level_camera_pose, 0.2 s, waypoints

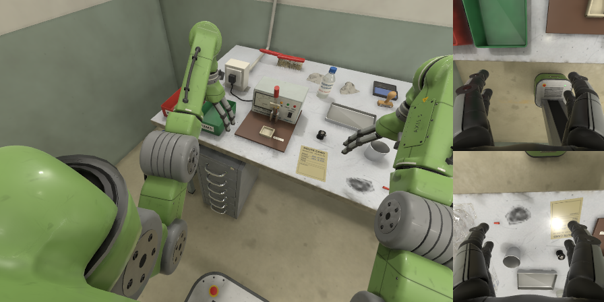R 435 458 361, 0 100 0, -89 0 46, 126, tips 18 -74 147, 18 74 147, -18 74 147, -18 -74 147. L -53 458 528, 0 100 0, 89 0 -46, 126, tips 18 74 147, 18 -74 147, -18 -74 147, -18 74 147. Camera 609, 0 77 64, 100 0 0
R609614340500600500411500546126t500500500i500500500m500500500r500500500 L487615382500600500589500454126t500500500i500500500m500500500r500500500

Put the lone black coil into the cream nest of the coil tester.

R607616344500600500411500546116t500506501i500492502m500492502r500508502 L487614382
